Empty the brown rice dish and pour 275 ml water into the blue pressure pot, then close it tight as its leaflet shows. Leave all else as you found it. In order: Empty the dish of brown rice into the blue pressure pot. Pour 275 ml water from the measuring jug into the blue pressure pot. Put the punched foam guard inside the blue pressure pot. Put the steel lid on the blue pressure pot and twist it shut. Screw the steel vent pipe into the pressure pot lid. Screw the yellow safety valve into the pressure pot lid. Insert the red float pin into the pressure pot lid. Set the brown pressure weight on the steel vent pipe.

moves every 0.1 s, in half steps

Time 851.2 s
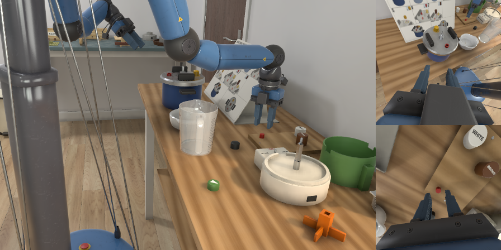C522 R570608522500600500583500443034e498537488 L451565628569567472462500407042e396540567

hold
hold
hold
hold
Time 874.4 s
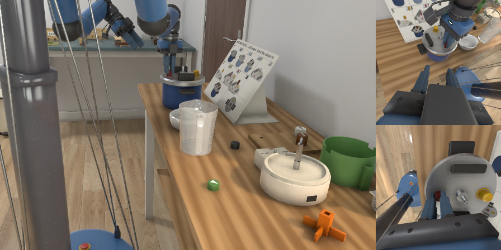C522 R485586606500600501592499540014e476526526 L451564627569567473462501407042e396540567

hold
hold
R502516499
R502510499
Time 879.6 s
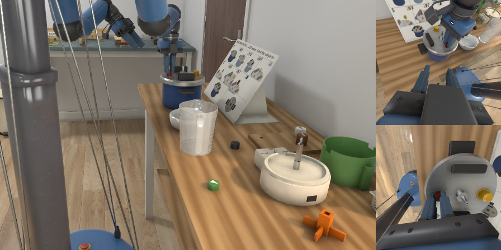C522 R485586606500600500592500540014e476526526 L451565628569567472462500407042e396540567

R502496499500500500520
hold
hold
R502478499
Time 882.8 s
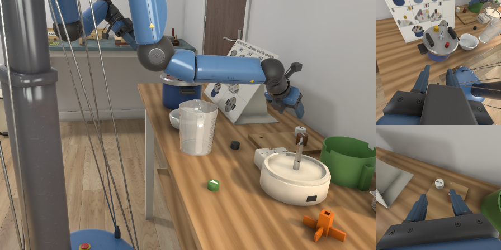C522 R592593515552567553573498431056e483541476 L451565628569567472462500407042e396540567

R541518464509512499500
R522510482504506500500
hold
hold
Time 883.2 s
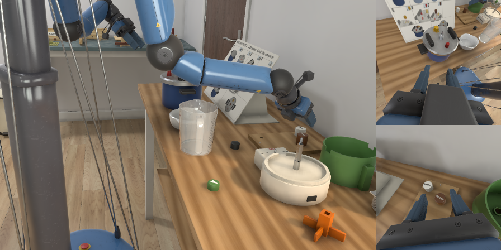C522 R598596510556564553569500427056e488541475 L452565628569567472462500407042e396540567

hold
hold
hold
hold
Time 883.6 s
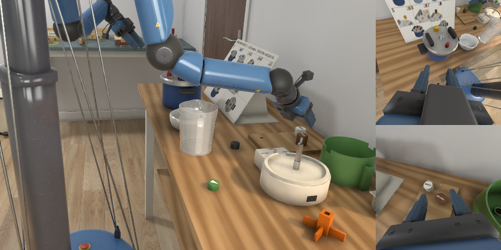C522 R598596510556564553569500427056e487541475 L451565628569567472462500407042e396540567

hold
hold
hold
hold
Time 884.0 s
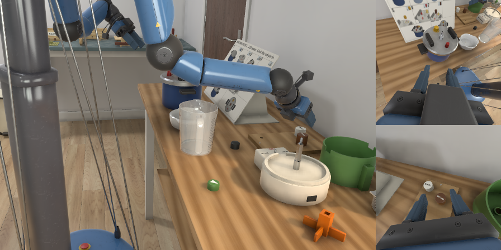C522 R598596510556564553569500427056e487541475 L451565628569567472462500407042e396540567

hold
hold
hold
hold
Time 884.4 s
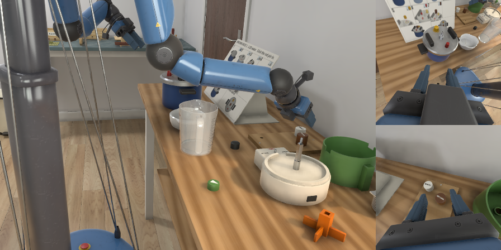C522 R598596510556564553569500427056e487541475 L451565628569567472462500407042e396540567

hold
hold
hold
hold
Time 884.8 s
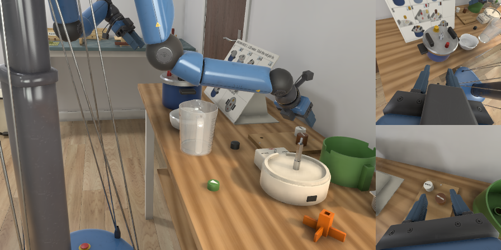C522 R598596510556564553569500427056e487541475 L451565628569567472462500407042e396540567

hold
hold
hold
hold
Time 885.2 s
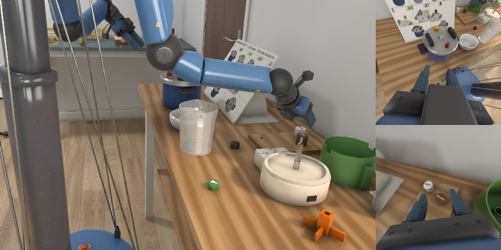C522 R598596510556564553569500427056e487541475 L451565628569567472462500407042e396540567

hold
hold
hold
hold
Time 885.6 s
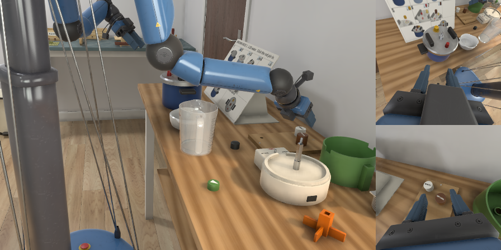C522 R598596510556564553569500427056e487541475 L451565628569567472462500407042e396540567

hold
hold
hold
hold
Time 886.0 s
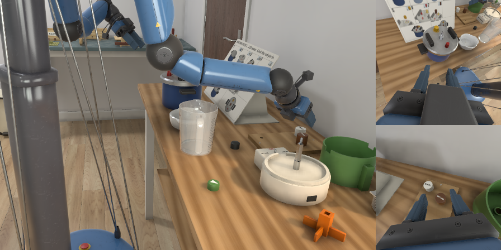C522 R598596510556564553569500427056e487541475 L451565628569567472462500407042e396540567

hold
hold
hold
hold
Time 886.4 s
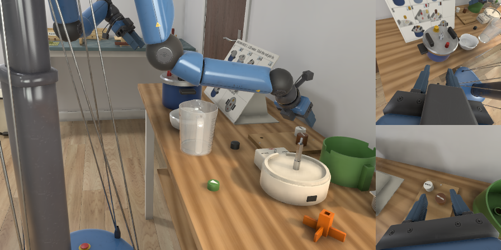C522 R598596510556564553569500427056e487541475 L451565628569567472462500407042e396540567

hold
hold
hold
hold
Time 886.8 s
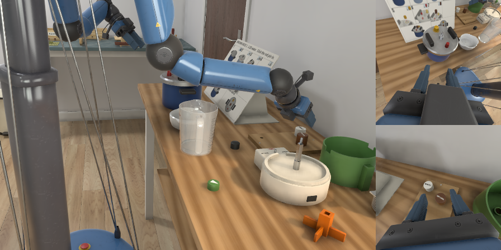C522 R598596510556564553569500427056e487541475 L451565628569567472462500407042e396540567

hold
hold
hold
hold
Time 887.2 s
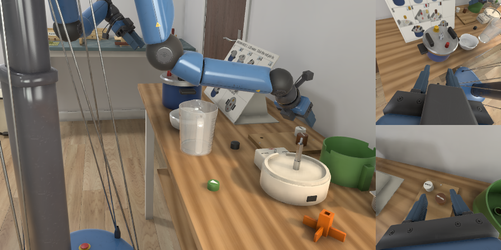C522 R598596510556564553569500427056e487541475 L451565628569567472462500407042e396540567

hold
hold
hold
hold
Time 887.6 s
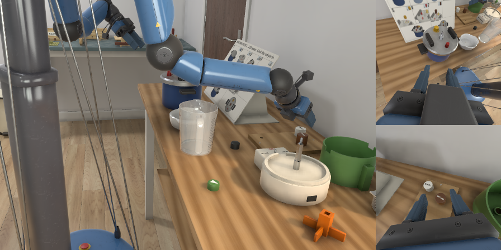C522 R598596510556564553569500427056e487541475 L451565628569567472462500407042e396540567

hold
hold
R506514506
R512532511
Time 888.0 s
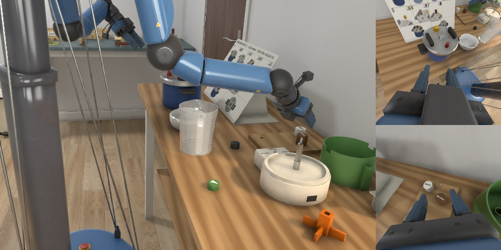C522 R598597511555564553569500427056e488540475 L451565628569567472462500407042e396540567

R517546515502502499500
R517554515
R511556510
R504548502
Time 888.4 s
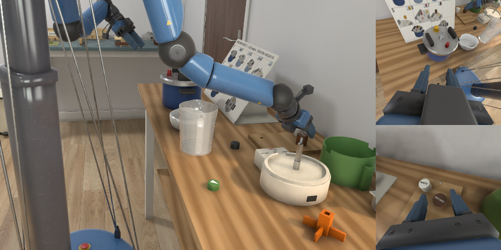C522 R602609514556564553568500427056e496539477 L452565628569567472462500407042e396540567

R500526500
hold
hold
R497500499498500501460
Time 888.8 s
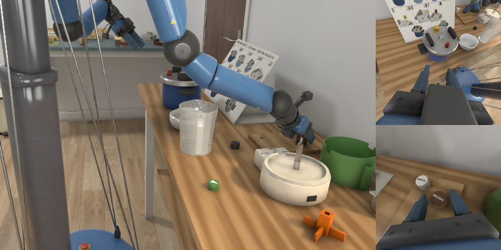C522 R602612514556564553568500427056e498538477 L451565628569567472462500407042e396540567

R500500500498500501460
R500500500500500500460
hold
hold
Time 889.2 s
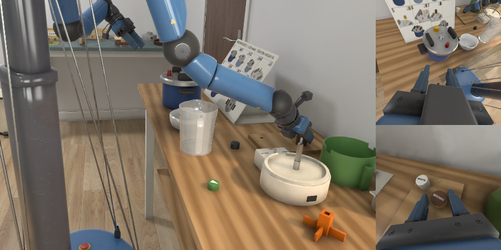C522 R602612514556564552568500427042e498538477 L451565628569567472462500407042e396540567

R500498500500500500460
R500498500500500500490
R500498500500500500490
R500498500500500500490
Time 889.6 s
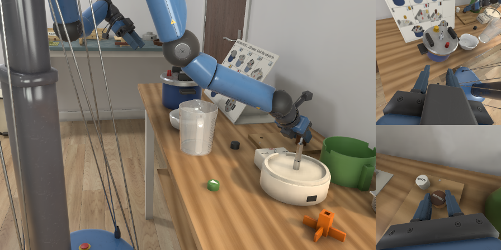C522 R602612514556564552568500427035e498538477 L451565628569567472462500407042e396540567

hold
hold
hold
hold
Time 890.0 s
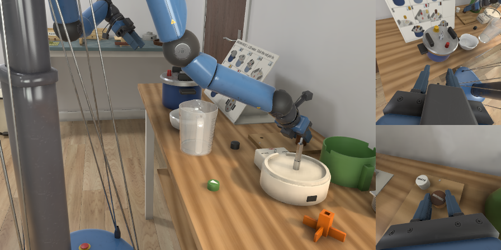C522 R602612514556564552568500427035e498538477 L451565628569567472462500407042e396540567

R500480500
R500460500
R495436503502498499500
R488420510502496499500
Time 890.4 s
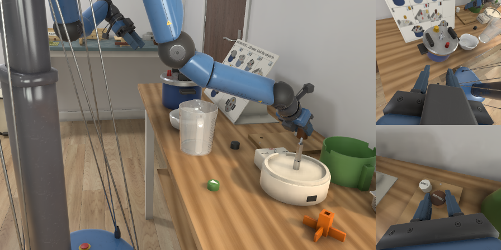C522 R601604514556564553569500427035e494539477 L452565628569567472462500407042e396540567

R473416524500492500500
R457424541500488500500
R443440555500484500500
R434454563502480499500
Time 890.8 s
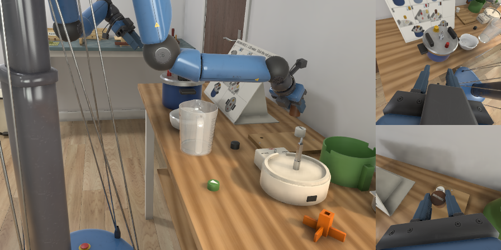C522 R593588522551565557574500433035e484541477 L451565628569567472462500407042e396540567

R428460569502478499500
R426462570501478502500
R425462569501478502500
R425464569502476499500
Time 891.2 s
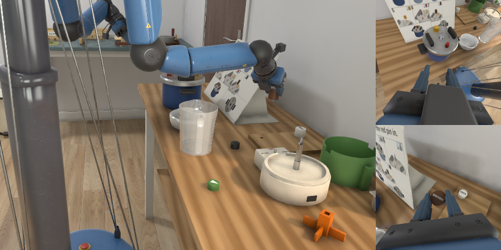C522 R577580538541565564584500446035e476542476 L451565628569567472462500407042e396540567

R425464571502476499500
R425466571500478500500
R423470570500478500500
R422474571501476502500
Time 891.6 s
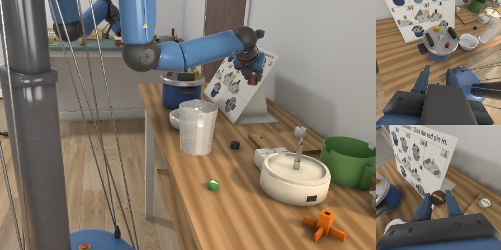C522 R560572554530565570592499461035e472542475 L451565628569567472462500407042e396540567

R423478573503476501500
R423480573502476499500
R422484571500476500500
R420486572501476502500
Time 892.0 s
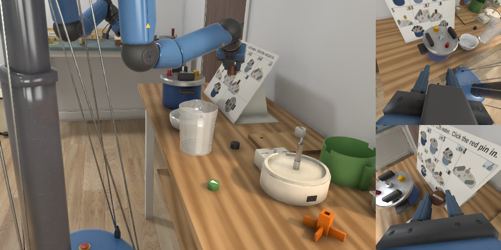C522 R543568570517565574598499478035e472542476 L451565628569567472462500407042e396540567

R421490574501476502500
R420494572500476500500
R420496572500476500500
R420498572503476501500
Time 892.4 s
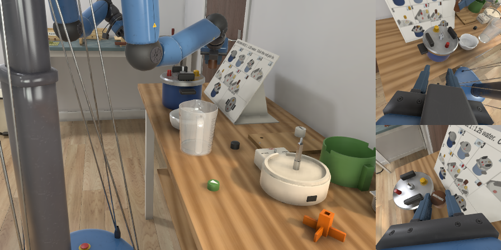C522 R525567586503565576600500496035e474542480 L451565628569567472462500407042e396540567

R418500573503476501500
R418502573500476500500
R420502572500478500500
R425502569500478500500
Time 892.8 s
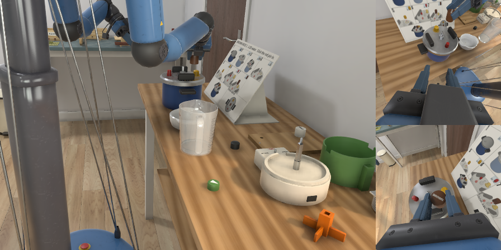C522 R508567602490565576599499513035e477541487 L451565628569567472462500407042e396540567

R442512554500482500500
R460522535501488502500
R480518517501494502500
hold
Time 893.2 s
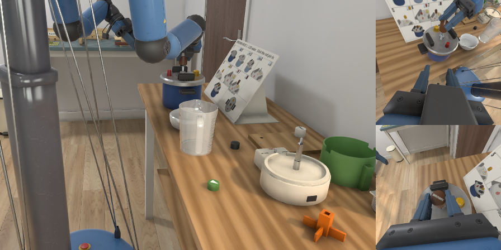C522 R498571611482564574597500523035e478540493 L451565628569567472462500407042e396540567

hold
hold
hold
hold
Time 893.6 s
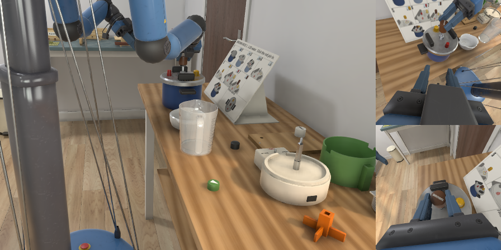C522 R498571610482564574597500523035e478540493 L451565628569567472462500407042e396540567

hold
hold
hold
hold
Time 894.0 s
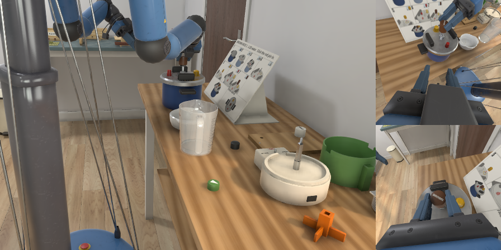C522 R498571611482564574597500523035e478540493 L451565628569567472462500407042e396540567

hold
hold
hold
hold
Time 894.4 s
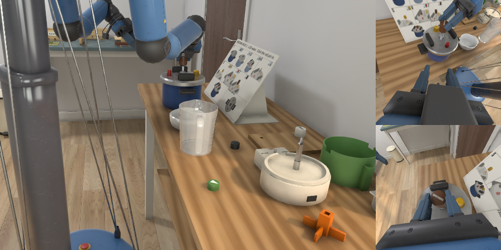C522 R498571611482564574597500523035e478540493 L451565628569567472462500407042e396540567

hold
hold
hold
hold
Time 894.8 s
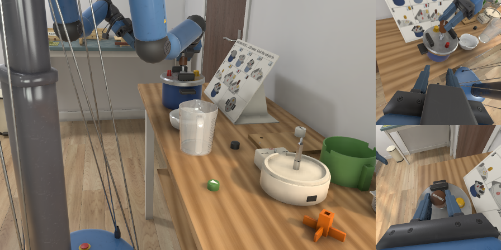C522 R498571611482564574597500523035e478540493 L451565628569567472462500407042e396540567

hold
hold
hold
hold
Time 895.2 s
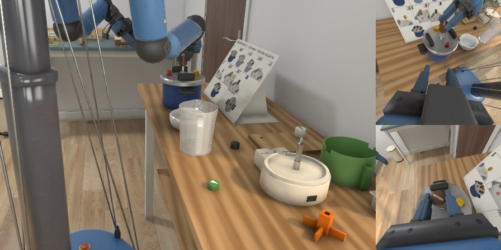C522 R498571611482564574597500523035e478540493 L451565628569567472462500407042e396540567

hold
hold
hold
hold
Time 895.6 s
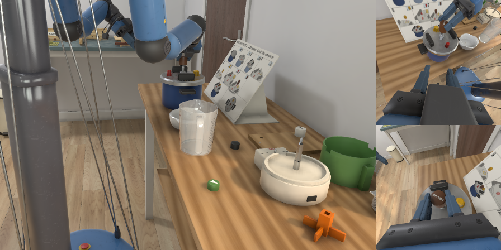C522 R498571611482564574597500523035e478540493 L451565628569567472462500407042e396540567

hold
hold
hold
hold
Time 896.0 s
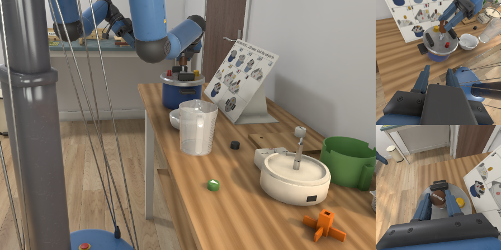C522 R498571611482564574597500523035e478540493 L451565628569567472462500407042e396540567

hold
hold
hold
hold
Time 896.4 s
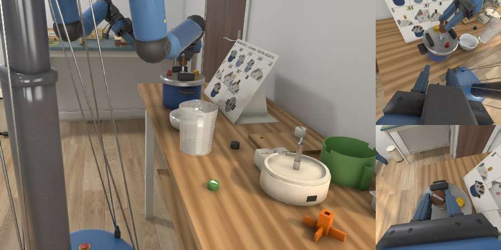C522 R498571611482564574597500523035e478540493 L451565628569567472462500407042e396540567

hold
hold
hold
hold
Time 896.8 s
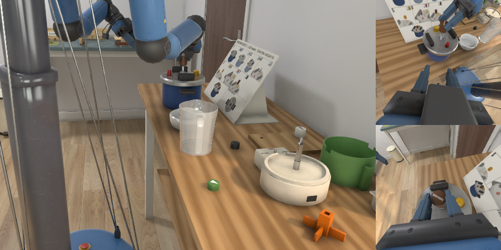C522 R498571611482564574597500523035e478540493 L451565628569567472462500407042e396540567

hold
hold
hold
hold
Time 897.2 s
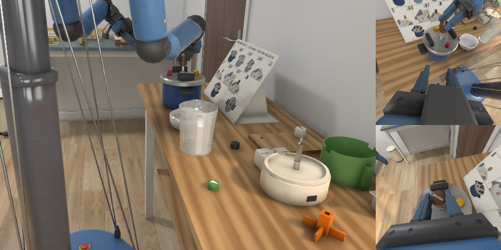C522 R498571611482564574597500523035e478540493 L451565628569567472462500407042e396540567

hold
hold
hold
hold
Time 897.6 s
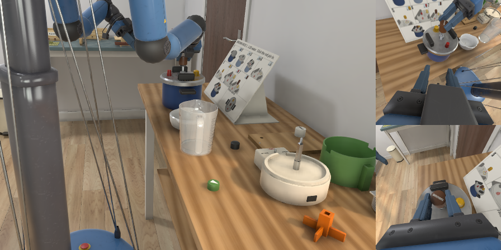C522 R498571611482564574597500523035e478540493 L451565628569567472462500407042e396540567

hold
hold
hold
hold
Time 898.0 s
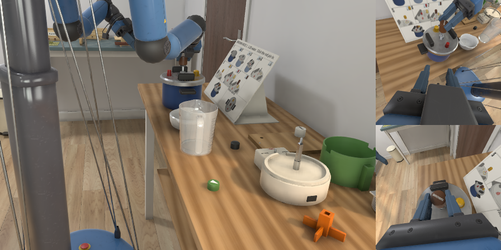C522 R498571611482564574597500523035e478540493 L451565628569567472462500407042e396540567

hold
hold
hold
hold
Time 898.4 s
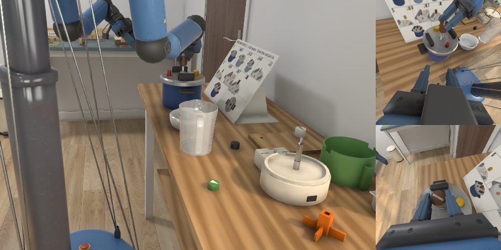C522 R498571611482564574597500523035e478540493 L451565628569567472462500407042e396540567

hold
hold
hold
R500506500
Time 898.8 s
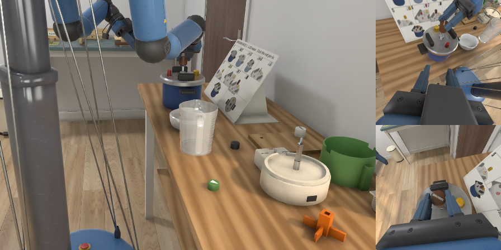C522 R498571611482564574597500523035e478540493 L451565628569567472462500407042e396540567

R502514499
R502516499
R501516497
R499518498
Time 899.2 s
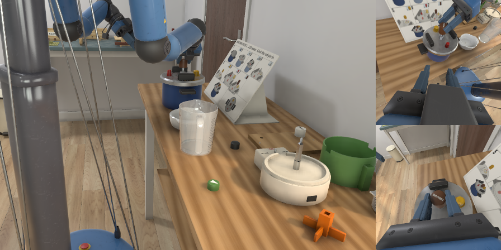C522 R499574610482564574597500523035e478540493 L451565628569567472462500407042e396540567

R500518500
R500516500
R500516500
hold
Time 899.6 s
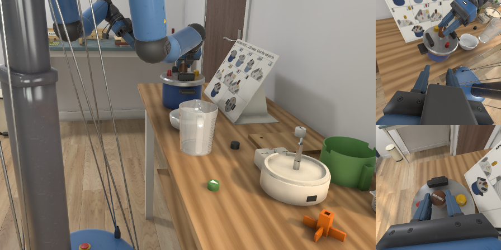C522 R499578611482564574597500523035e478540493 L451565628569567472462500407042e396540567

hold
hold
hold
hold
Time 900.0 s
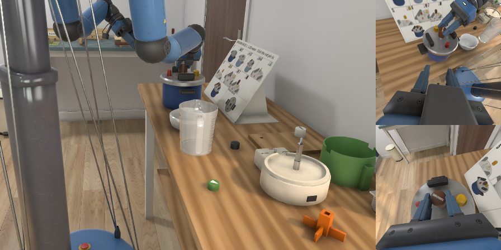C522 R499579610482564574597500523035e478540493 L451565628569567472462500407042e396540567

hold
hold
hold
hold
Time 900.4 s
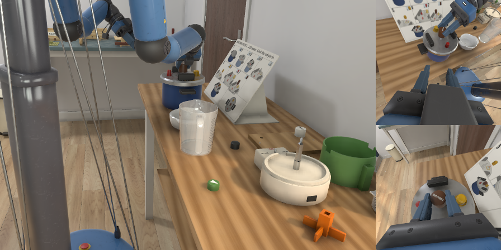C522 R499579610482564574597500523035e478540493 L451565628569567472462500407042e396540567

hold
hold
hold
hold
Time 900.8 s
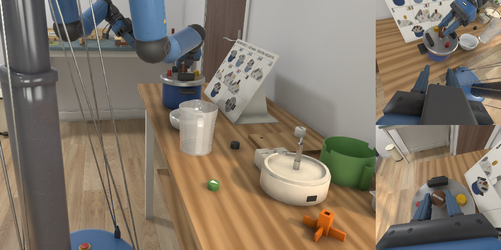C522 R499579610482564574597500523035e478540493 L451565628569567472462500407042e396540567

hold
hold
hold
hold
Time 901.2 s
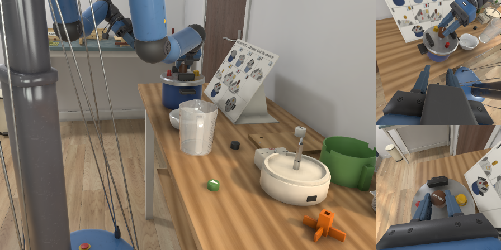C522 R499579610482564574597500523035e478540493 L451565628569567472462500407042e396540567

hold
hold
hold
hold
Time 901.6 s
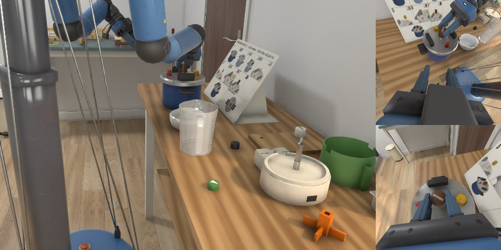C522 R499579610482564574597500523035e478540493 L451565628569567472462500407042e396540567

hold
hold
hold
hold
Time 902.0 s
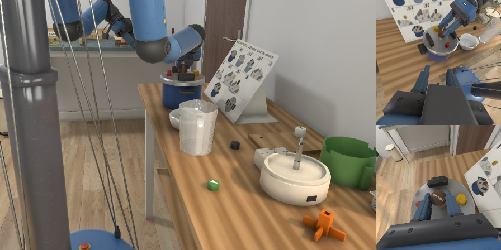C522 R499579610482564574597500523035e478540493 L451565628569567472462500407042e396540567

hold
hold
hold
hold
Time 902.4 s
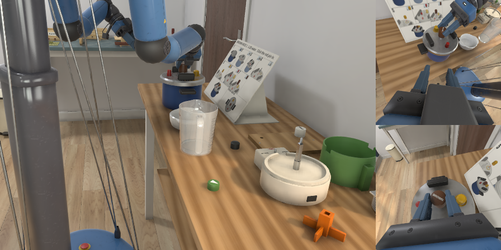C522 R499579610482564574597500523035e478540493 L451565628569567472462500407042e396540567

hold
hold
hold
hold
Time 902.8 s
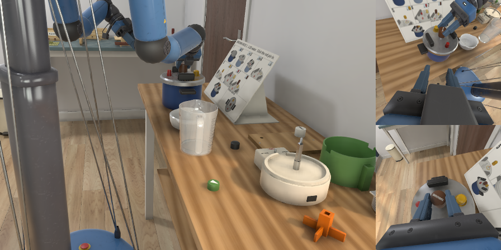C522 R499579610482564574597500523035e478540493 L451565628569567472462500407042e396540567

hold
hold
hold
hold
